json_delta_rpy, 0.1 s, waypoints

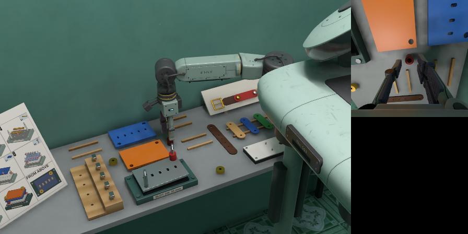R 687 268 835, 0 0 -100, 100 1 0, 38. Base. Camera -557 571 1774, 80 -21 -57, -29 -96 -5

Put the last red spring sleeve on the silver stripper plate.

{"arm": {"position": {"x": -0.3, "y": 1.4, "z": -13.9}}, "base": {"forward": -0.3, "left": -0.2, "turn_left": 0.0}}
